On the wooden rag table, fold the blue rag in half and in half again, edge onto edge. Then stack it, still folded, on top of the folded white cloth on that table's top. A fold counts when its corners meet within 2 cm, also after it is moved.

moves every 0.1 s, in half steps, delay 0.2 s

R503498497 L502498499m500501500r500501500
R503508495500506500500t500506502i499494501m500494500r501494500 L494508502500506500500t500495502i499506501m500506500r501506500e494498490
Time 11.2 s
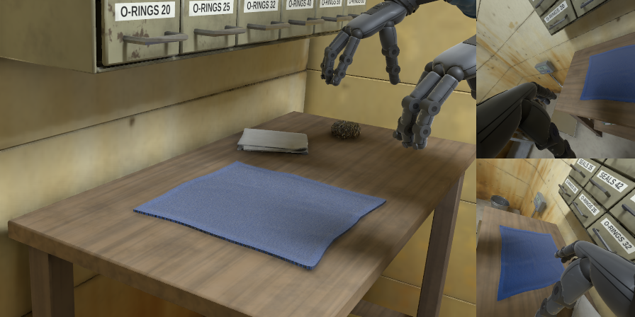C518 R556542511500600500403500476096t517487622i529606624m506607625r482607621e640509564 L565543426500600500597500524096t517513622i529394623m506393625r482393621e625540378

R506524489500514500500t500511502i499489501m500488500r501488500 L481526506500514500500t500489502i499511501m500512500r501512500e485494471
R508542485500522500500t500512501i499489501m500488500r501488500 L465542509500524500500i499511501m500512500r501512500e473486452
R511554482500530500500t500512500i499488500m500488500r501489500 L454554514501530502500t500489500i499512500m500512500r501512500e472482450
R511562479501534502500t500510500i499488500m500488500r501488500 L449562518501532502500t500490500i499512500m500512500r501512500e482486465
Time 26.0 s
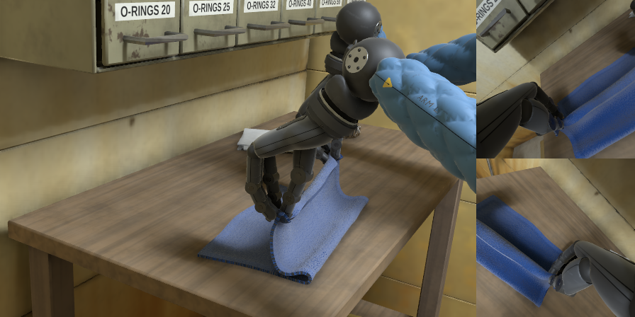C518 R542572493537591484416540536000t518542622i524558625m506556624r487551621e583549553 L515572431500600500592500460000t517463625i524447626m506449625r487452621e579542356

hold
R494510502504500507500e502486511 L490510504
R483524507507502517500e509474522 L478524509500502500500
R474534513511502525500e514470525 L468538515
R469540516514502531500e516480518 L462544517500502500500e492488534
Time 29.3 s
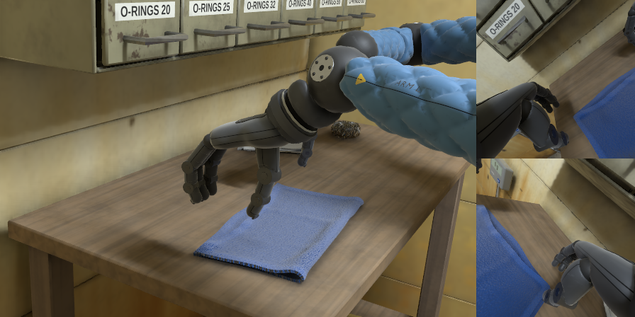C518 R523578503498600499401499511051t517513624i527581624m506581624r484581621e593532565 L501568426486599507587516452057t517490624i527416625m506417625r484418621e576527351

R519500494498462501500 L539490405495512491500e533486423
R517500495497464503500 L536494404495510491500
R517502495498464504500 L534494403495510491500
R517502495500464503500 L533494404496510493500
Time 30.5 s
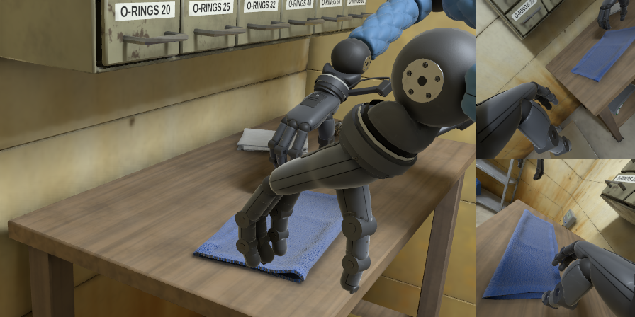C518 R532582500496600493424493436053t517512624i527582624m506582624r484582621e602503569 L519564377500600500577500436070t517497623i527410625m506410625r484410621e597523313

R516510497500464503500
R513508494498466501500
R512506495498470501500
R509502498500480503500
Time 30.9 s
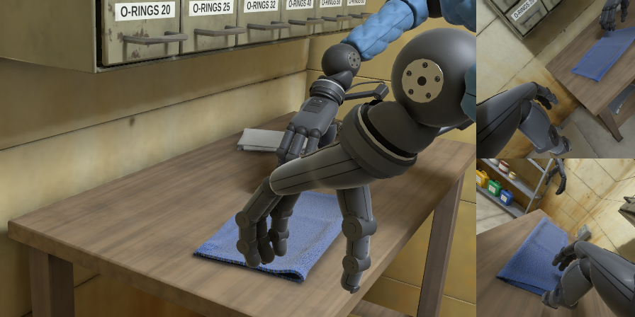C518 R535584499496600491447490416053t517512624i527582624m506582624r484582621e602506569 L519564377500600500577500436070t517497623i527410625m506410625r484410621e597522313

R506500500500490503500
hold
hold
R503506500
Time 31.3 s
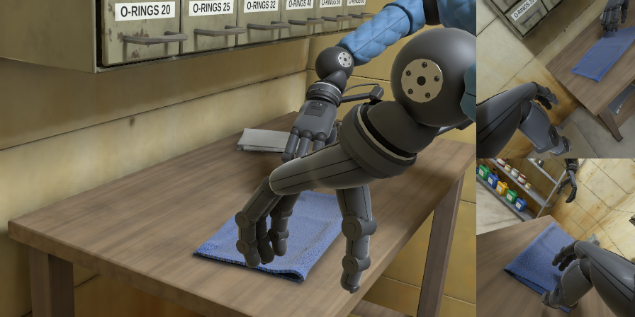C518 R536585499495599490458489410053t517512624i527582624m506582624r484582621e602510569 L519564377500600500577500436070t517497623i527410625m506410625r484410621e597522313

R506516500
R506522500
R503520500
R503516500
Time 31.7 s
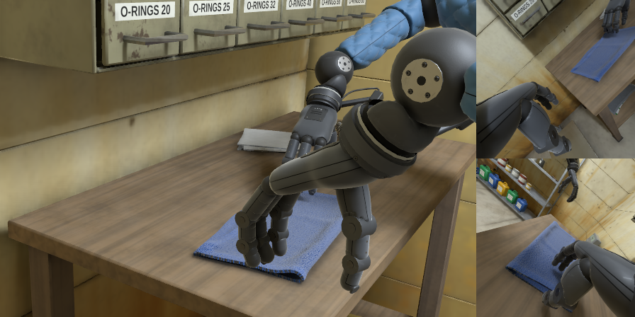C518 R536588499495599490458489410053t517512624i527582624m506582624r484582621e601511569 L519564377500600500577500436070t517497623i527410625m506410625r484410621e597522313

R503510500
R503504500
hold
hold
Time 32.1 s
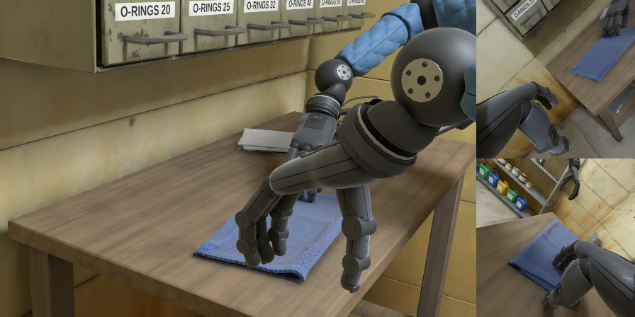C518 R536591499495599490458489410053t517512624i527582624m506582624r484582621e601514569 L519564377500600500577500436070t517497623i527410625m506410625r484410621e597522313

Rt500502500i500497500m500498500r500497500
R502504499t500505500i500498500m500499500r501494500
R500504494t500510499i500495500m500498500
R499506493500500500500t501519498i499492500m500496500
R499504493t501521497i499491499m500495499
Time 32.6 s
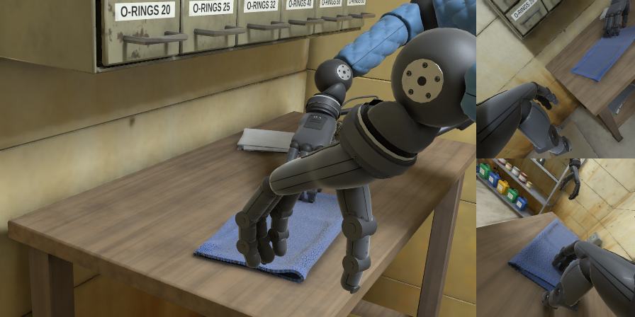C518 R536591499495599490458489410052t517512623i527581624m506581624r484581621e601514569 L519564377500600500577500436070t517497623i527410625m506410625r484410621e597522313

R501502492t502525495i499486498m500492499r500497500
R502502493t502522494i499485497m500490499r501494500
R500502494i499487497m500491499r501493500
R502504496t501507498i499491498m500493499r501493500
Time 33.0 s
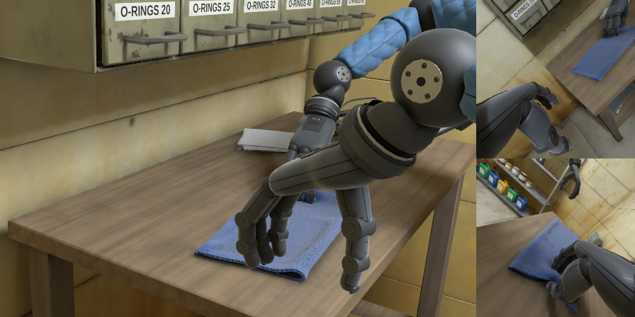C518 R536592498496599491458490410029t517529622i526574624m506577624r485576621e600517569 L519564377500600500577500436070t517497623i527410625m506410625r484410621e597522313

R502504496t500502500m500495500r501494500
R500506494m500496500r500495500
R500506494t500503499i500494499m500496500r500496500
R502506496t500507498i499493499m500496500r500497500
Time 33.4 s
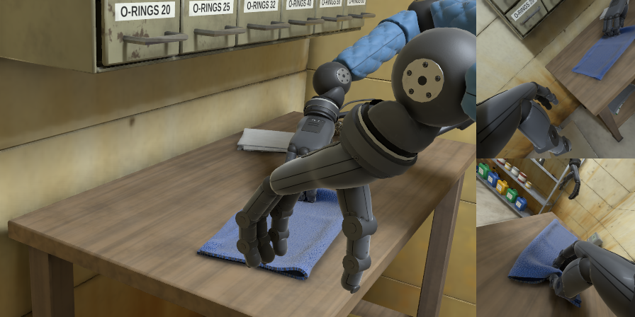C518 R535592496495599490458489410005t519543618i525563622m506567623r486567621e600518569 L519564377500600500577500436070t517497623i527410625m506410625r484410621e597522313

R500506494t501511496i499492498m500496499
R500506494t501513495i499491497m500496499r500498500
R500506494t502515494i499490497m500496499r500498500
R500506494m500496500
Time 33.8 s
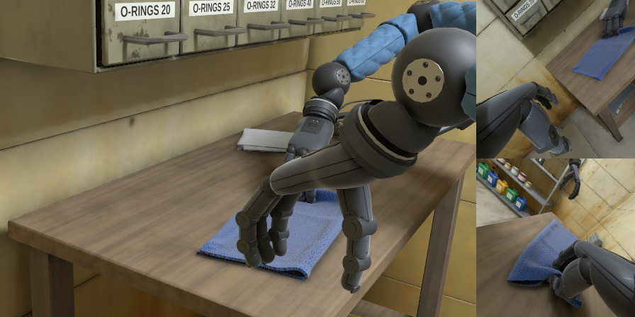C518 R534592495495599490458489410003t518542620i525561623m506562622r486563621e599520569 L519564377500600500577500436070t517497623i527410625m506410625r484410621e597522313

R500506494i499489497r500499500
R502506493t502516493i499488496m500496499r500498500
Rm500496499
Rt502517493i499488496m500496499
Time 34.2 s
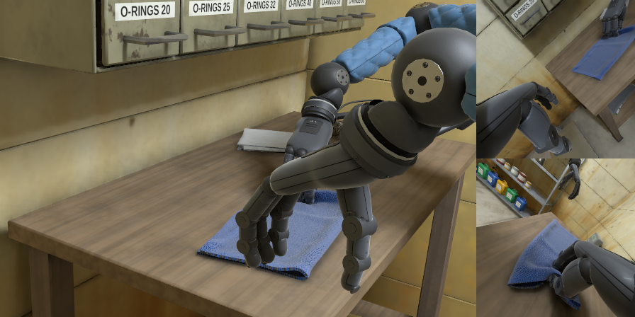C518 R534592494495599490458489410001t518542620i525560623m506560622r486560620e599522568 L519564377500600500577500436070t517497623i527410625m506410625r484410621e597522313

hold
Rm500496499r500499500
Rt502518492i499487496m500495499
R503502495502500499500r500498500
R498490486505500496500
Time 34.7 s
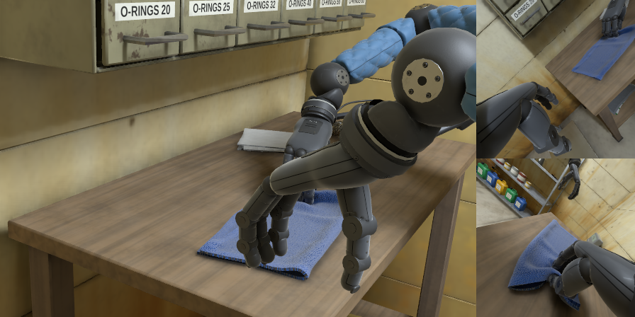C518 R533592493495599490458489410001t518542620i525560623m506560623r486558620e598523568 L519564377500600500577500436070t517497623i527410625m506410625r484410621e597522313

R493474474507500496500t502519492i499486495m500495498
R487456464510500496500m500494498
R484448461510500496500r500499500
R485450465510500496500t502519491i499485494
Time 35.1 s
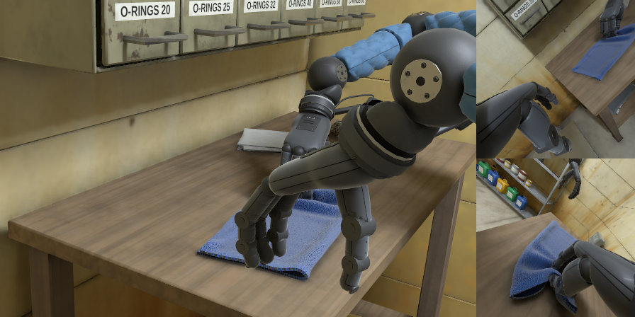C518 R532590490497600493458492410000t518543620i525560624m506559623r487557620e597527567 L518564377500600500577500436070t517497623i527410625m506410625r484410621e597522313

R490464474507500496500i499484494r500498500
R498480486
R502494496
L503498500
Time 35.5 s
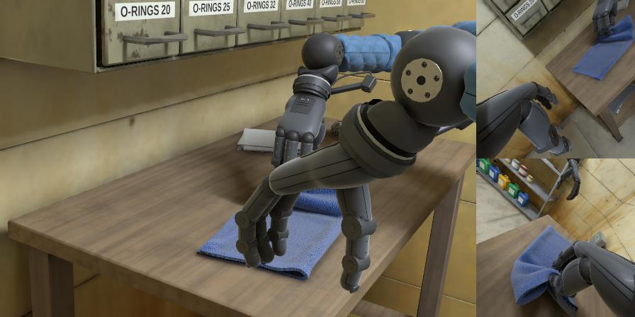C518 R529580483500600500458500409000t518543621i525560624m506559624r487555620e589536562 L519564377500600500577500436070t517497623i527410625m506410625r484410621e597522313

Rm500493497
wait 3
R494488481510500496500
R484478464519500491500
R475470450526500487500
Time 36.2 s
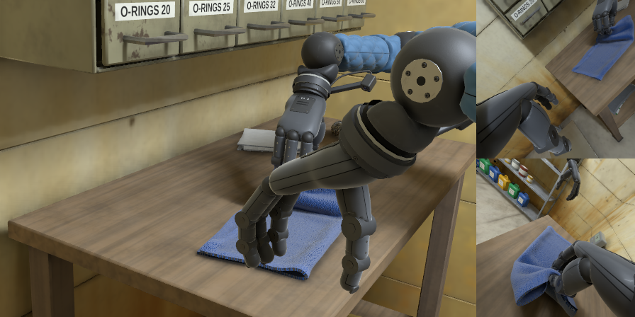C518 R529580483500600500458500409000t518543621i525560624m506559623r487555620e589536562 L519564377500600500577500436070t517497623i527410625m506410625r484410621e597522313

R474470446531500486500
R471474440531500486500
R471482437531500486500t503520491m500494498
R469494431532500488500
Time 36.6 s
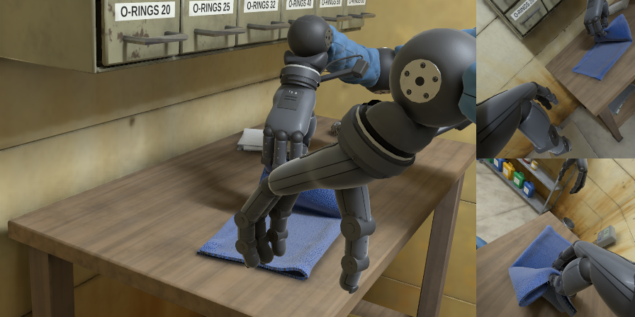C518 R525576476508599515458517411000t517543621i525560624m506558623r487555620e572545547 L518564377500600500577500436070t517497623i527410625m506410625r484410621e597522313

R465506427532500488500
R462520421531498486500i499484494m500493497
R463532418529498488500
R470544420526500490500
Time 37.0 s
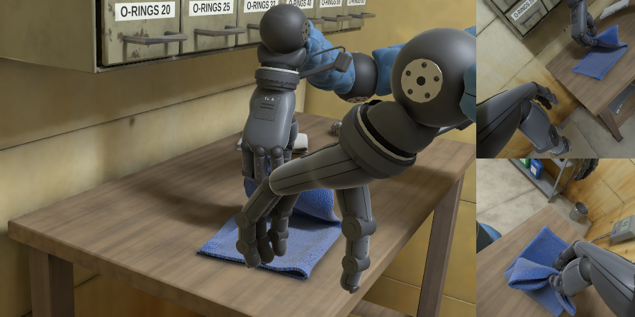C518 R517574460519590540462544419000t517543621i525559624m506558624r487555620e555544522 L519564377500600500577500436070t517497623i527410625m506410625r484410621e597522313

R478550426522500491500t503521490r500499501
R488546444516500494500
R494538463509500498500r500499500
R498522483
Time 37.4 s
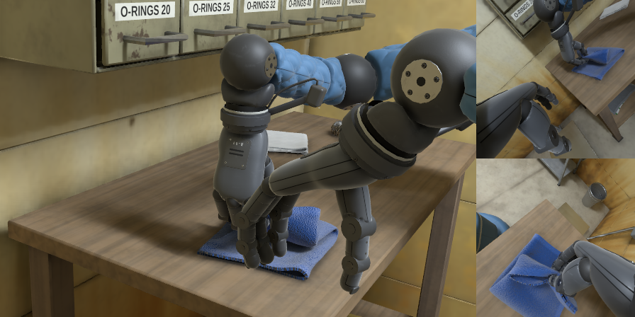C518 R510583444528577557467564430000t517543621i525559624m506558624r487555621e548541495 L519564377500600500577500436070t517497623i527410625m506410625r484410621e597522313

R502508496500498500500
hold
hold
hold
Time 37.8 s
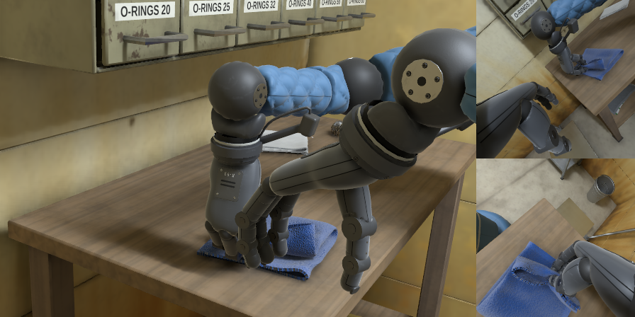C518 R509588438529574561469567433000t517543621i525559624m506558623r487553621e548541486 L519564377500600500577500436070t517497623i527410625m506410625r484410621e597522313

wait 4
R501496502
R500496500497500503500t502515494i499488496m500496499r500502500
R499494496487500506500t501499499i500499499m500503500r499508501
R499496493475500511500t500492502i500501500m500503501r499507500
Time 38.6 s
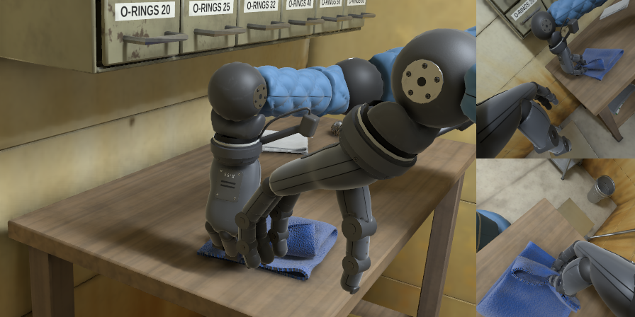C518 R509588438528574561469567433000t517543621i525559624m506558623r487553621e548541486 L519564377500600500577500436070t517497623i527410625m506410625r484410621e597522313

R498496491469500514500t500484502i501508500m500509501r499508500
R496496490468500515500t500488502i500505501m500504501r500503500
R493496483468500515500t500487501i501508501m500507501r499507500
R490498477468500515500t500497500i500502500m500501500r500503500
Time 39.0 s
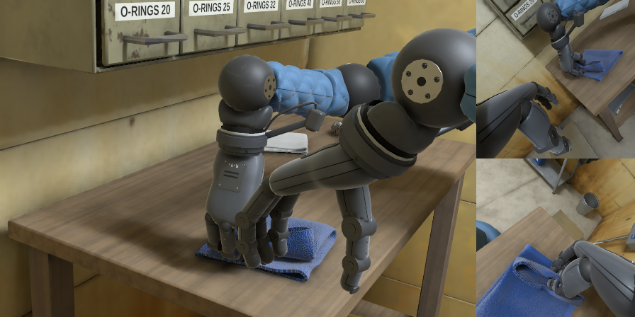C518 R507588436521586546464550422014t517532623i525563624m506563625r486562621e549545493 L519564377500600500577500436070t517497623i527410625m506410625r484410621e597522313

R489496470469500514500t500494500i501506500m500506500r499508500
R487494464471500512500t500500499i500501500m500501500r500502500
R483490462481502509500t500495500i501506500m500506500r499506500
R485484462t500499500i500501500m500502500r500502500
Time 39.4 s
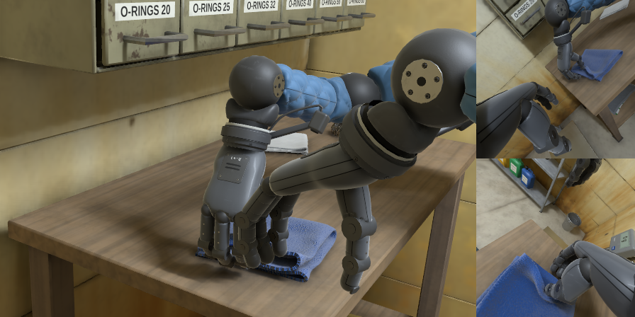C518 R505588429511596524460527413027t517525624i525569625m506568625r486568621e551550500 L519564377500600500577500436070t517497623i527410625m506410625r484410621e597522313

R488466471t500493501i501507500m500507500r499507500
R494454484t500494500m500506500r499506500
R499452493e487470488
R500460497i500502500
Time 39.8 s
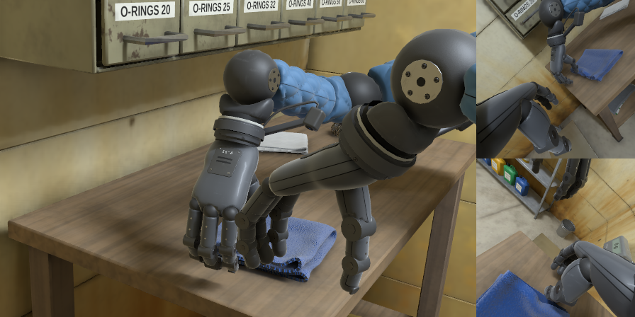C518 R501585422509598519458521412033t517522624i526572625m506572625r485572621e550549495 L518564377500600500577500436070t517497623i527410625m506410625r484410621e597522313

R499476498
hold
hold
R504498502
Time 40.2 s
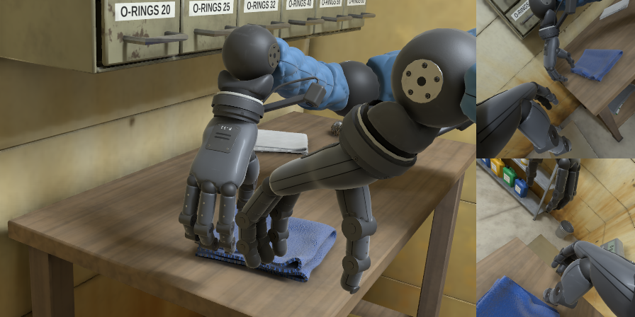C518 R500577421509598519458521412043t517517623i526577625m506577625r485577621e548544494 L519564377500600500577500436070t517497623i527410625m506410625r484410621e597522313

R504496502
R505488506500512500500
R508480512500524500500
R507478517500532500500
R507478520500534500500
R506480522500536500500
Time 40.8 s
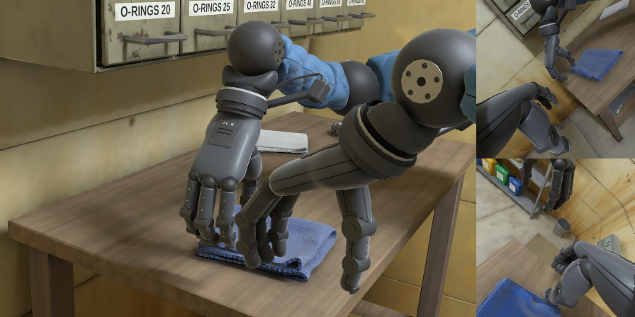C518 R501575421510598518453521414043t517517623i526577625m506577625r485577621e548544495 L519564377500600500577500436070t517497623i527410625m506410625r484410621e597522313

R506484522500536500500t500498500i500502500m500502500r500502500
R504488523500536500500t500495500i501505500m500505500r500505500
R504492526500536500500t500495500
R503496527500536500500
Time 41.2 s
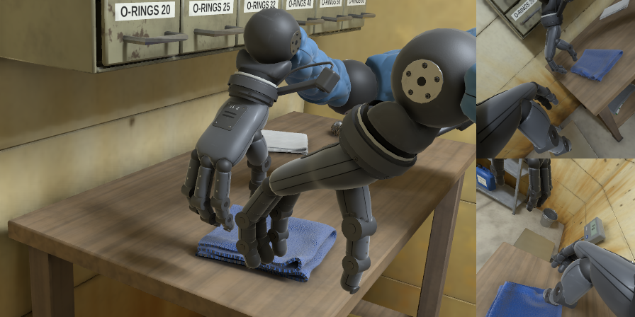C518 R502571426515598514430521432044t517517623i526577625m506577625r485578621e549544500 L519564377500600500577500436070t517497623i527410625m506410625r484410621e597522313

R500500527500536500500
R498504528500536500500
R497508530500536500500
R497510530500536500500
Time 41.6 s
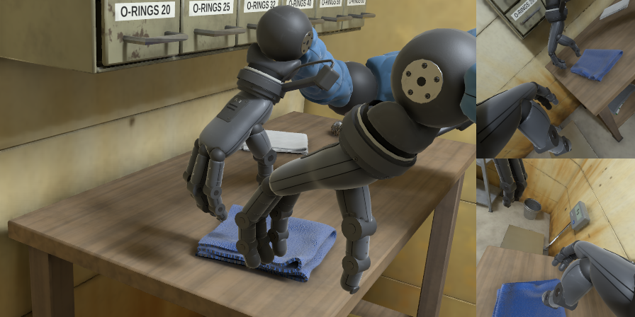C518 R502571432518598509414521454053t517512623i527581625m506582625r484582621e550546503 L519564377500600500577500436070t517497623i527410625m506410625r484410621e597522313

R497514530500536500500
R498516528502536499500
R498516528502536499500
R498516528501536502500e502506506
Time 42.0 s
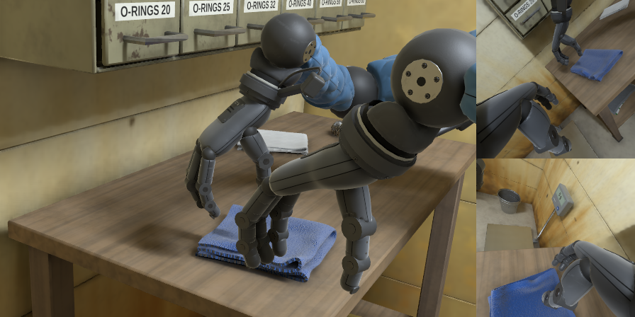C518 R501574438520598504404521479053t517512623i527581625m506582625r484582621e551548506 L519564377500600500577500436070t517497623i527410625m506410625r484410621e597522313

R498518525501536502500e504506505
R498518525500536500500
R498518525500536500500
R497520524500536500500
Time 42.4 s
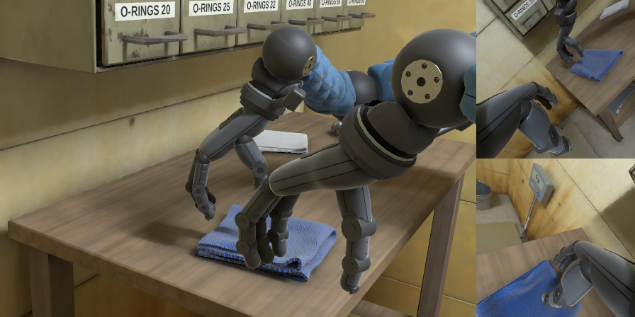C518 R500578443521598499402521506053t517512623i527581625m506582625r484582621e552550508 L519564377500600500577500436070t517497623i527410625m506410625r484410621e597523313

R499520520500534500500
R500518516500528500500
R501512513500522500500
R501504507
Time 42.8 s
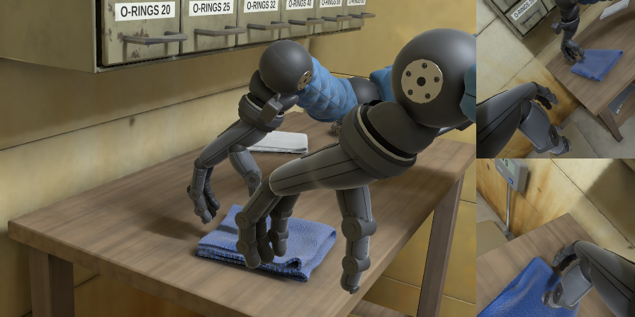C518 R499583448520598493408521532053t517512623i527581625m506582625r484582621e554553508 L519564377500600500577500436070t517497623i527410625m506410625r484410621e597522313

hold
hold
hold
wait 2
R503496500
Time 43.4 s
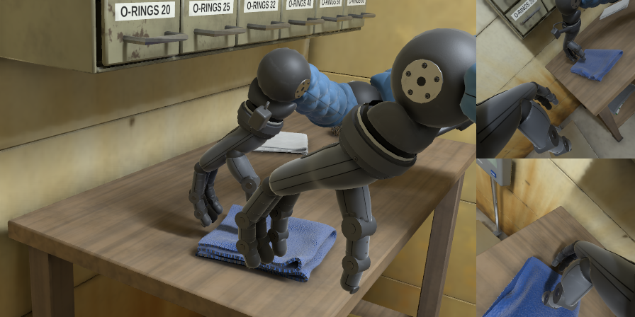C518 R499585450519598491411521541053t517512623i527581625m506582625r484582621e555554507 L519564377500600500577500436070t517497623i527410625m506410625r484410621e597522313

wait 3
R502506499500502500500
R500518497
R502524499
R501522502
R501516502
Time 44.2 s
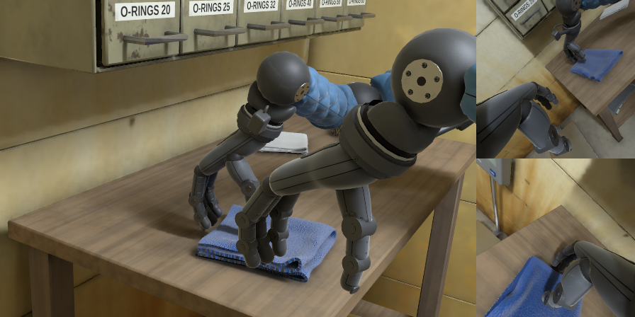C518 R499586450519598491411521541053t517512623i527581625m506582625r484582621e555555507 L519564377500600500577500436070t517497623i527410625m506410625r484410621e597522313

R501508502
R503502500
R503502500
Ri500501500
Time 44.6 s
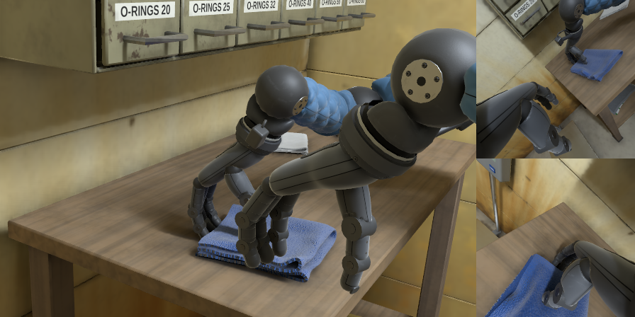C518 R499590449519598491412521542053t517512623i527581625m506582625r484582621e556557507 L519564377500600500577500436070t517497623i527410625m506410625r484410621e597522313

hold
Rt500503500i500498500m500498500r500497500
R507504499t500506500r501494500
R509504498t501512499i500495499m500497499
R510506496t501520497i499489499m500495499r500496500
R510506496t502527494i499484498m500492498r500497500
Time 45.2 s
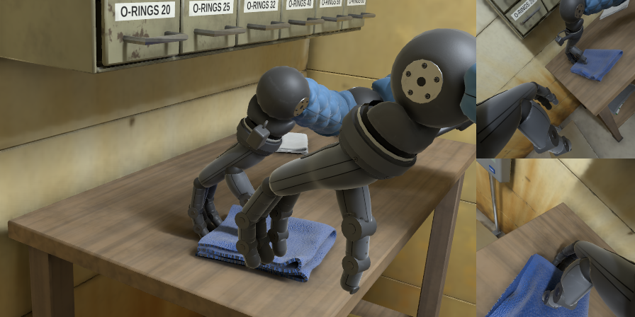C518 R499591449518598491411520542050t517514623i527581625m506580625r485578621e556557507 L519564377500600500577500436070t517497623i527410625m506410625r484410621e597522313

R511504498t502524494i499485498m500491499r500495500
R510504499t502517495i499489498m500491499r501493500
R507504499t501508498m500493500r501492500
R509504498t500505500m500495500r501493500
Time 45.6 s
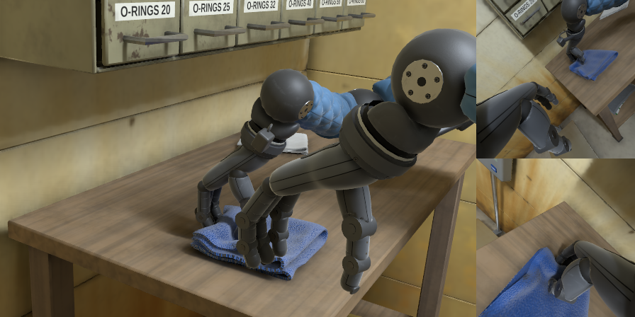C518 R501591449519598491411521541017t518536620i525567623m506573623r485574621e556558507 L519564377500600500577500436070t517497623i527410625m506410625r484410621e597522313

R510504496t500504500i500495500
R511506498t501506499i499493499m500496500r500496500
R511506498502500499500t501506499m500496500r500496500
R511506498t501509497i499490498m500494499r500496500
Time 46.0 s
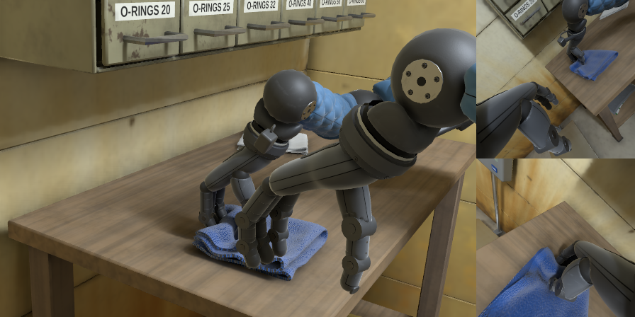C518 R501591448518598490411521542011t518538620i525565623m506567623r486566621e557558507 L519564377500600500577500436070t517497623i527410625m506410625r484410621e597522313

R511506498t501513496i499488497m500494498
R511506498t502515495i499487497m500493498r500497499
R511506498t502517494i499486496m500493498
R511508498t502517493i499485495m500492498r500497500
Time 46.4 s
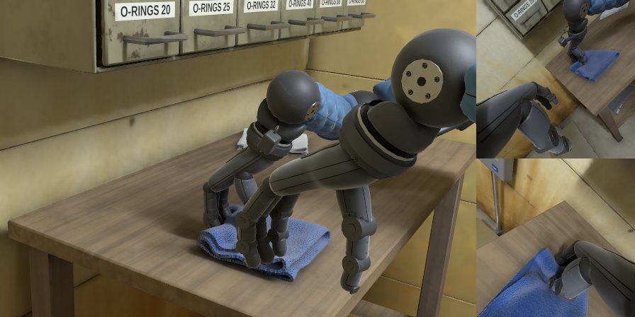C518 R503591448519598491412521542009t518539620i525564624m506565624r486563622e557558507 L519564377500600500577500436070t517497623i527410625m506410625r484410621e597522313

Rt502518493i499484495r500497500
Rt502518492m500491497r500497500
R507508499
Rt502519492i499484494m500491497r500497500
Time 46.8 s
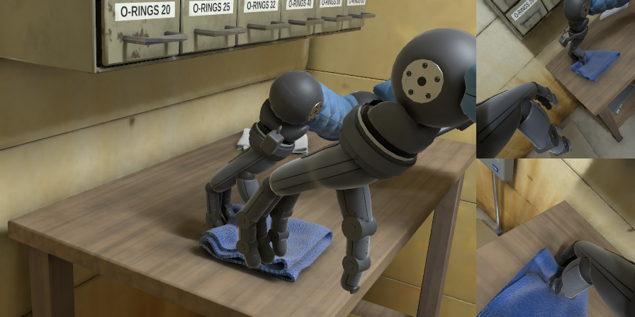C518 R503591447518598491412521542007t518540621i525564624m506564624r486561621e557559507 L519564377500600500577500436070t517497623i527410625m506410625r484410621e597522313

hold
Ri499483494
R509498498501500502500m500491497r500498499
R511476498503500503500
R514448495504498507500
R516420494505498512500t503520491e479464497
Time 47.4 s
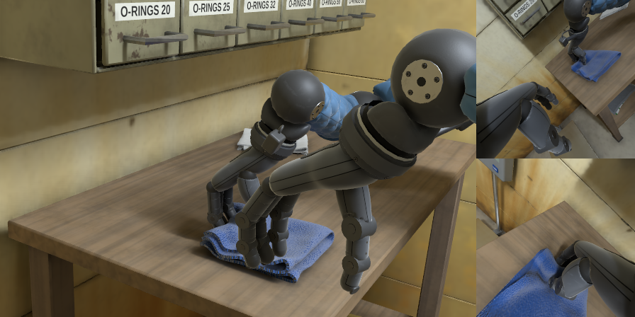C518 R504591447518598491411520542007t517540621i525563624m506563625r486558622e557559507 L519564377500600500577500436070t517497623i527410625m506410625r484410621e597523313

R520406493505498512500m500491496e469438504
R522402491505498509500r500499500e463412509
R527406497504496507500e466398519
R529414515502494506500e478402535
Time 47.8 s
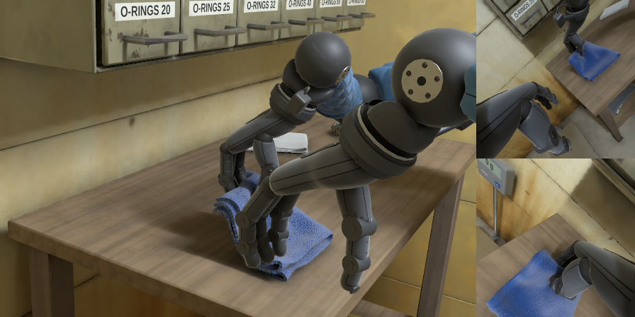C518 R507577446511599494410512542007t518540621i525563625m506563625r486558621e553551507 L519564377500600500577500436070t517497623i527410625m506410625r484410621e597522313

R528430529e492420542
R523450535500496500500e502442541
R515470529500496500500e505464533
R506488516
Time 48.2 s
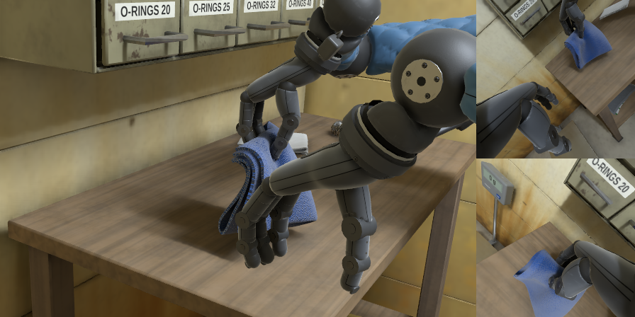C518 R513557449507600497408507539007t518540621i525563625m506563625r487557621e548531514 L519564377500600500577500436070t517497623i527410625m506410625r484410621e597523313

hold
hold
hold
hold
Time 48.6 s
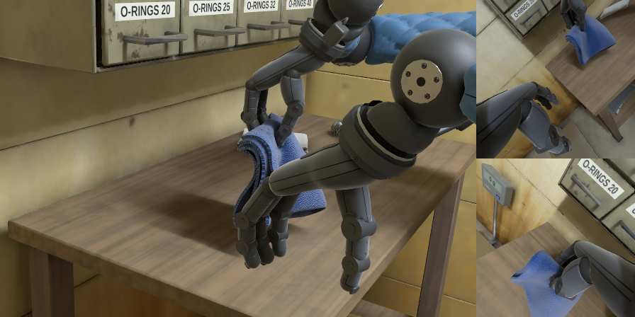C518 R514555452507600497408507538007t518540621i525563625m506563625r487557621e549526519 L518564377500600500577500436070t517497623i527410625m506410625r484410621e597523313

hold
hold
hold
hold
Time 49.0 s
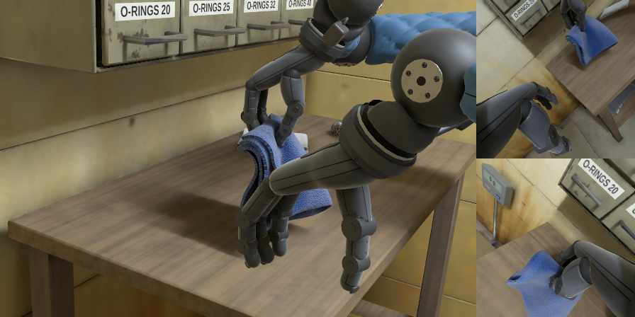C518 R514555452507600497408507538007t518540621i525563625m506563625r487557621e549526519 L519564377500600500577500436070t517497623i527410625m506410625r484410621e597522313

hold
hold
hold
hold
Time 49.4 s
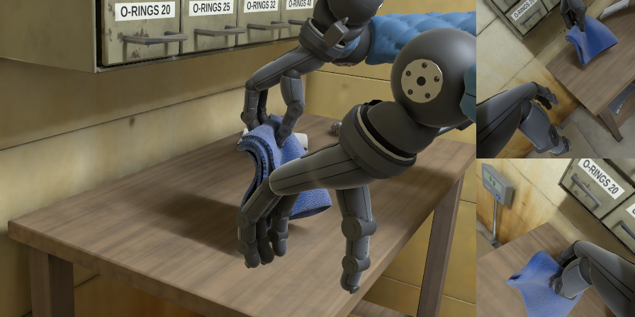C518 R514555452507600497408507538007t518540621i525563625m506563625r487557621e549526519 L519564377500600500577500436070t517497623i527410625m506410625r484410621e597522313

R503496500
hold
hold
hold
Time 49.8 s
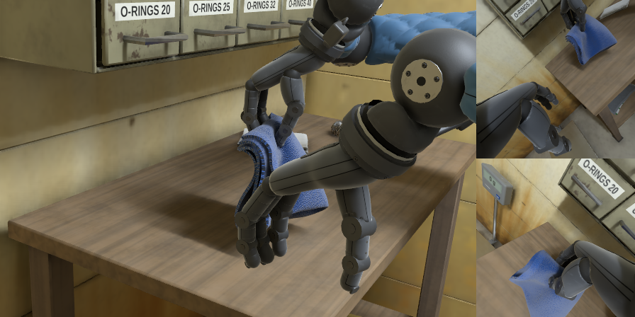C518 R514555452507600497408507538007t518540621i525563625m506563625r487557621e549526519 L519564377500600500577500436070t517497623i527410625m506410625r484410621e597522313

hold
hold
hold
hold
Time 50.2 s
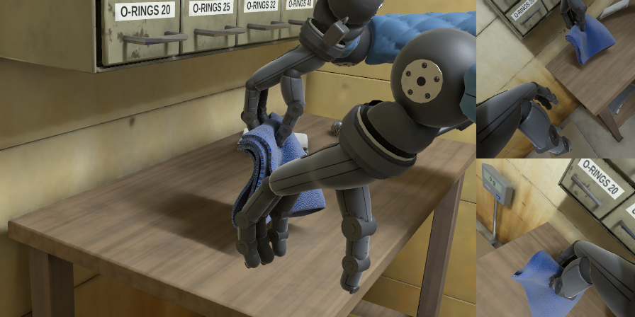C518 R514555452507600497408507538007t518540621i525563625m506563625r487557621e549526519 L519564377500600500577500436070t517497623i527410625m506410625r484410621e597522313

hold
hold
hold
hold
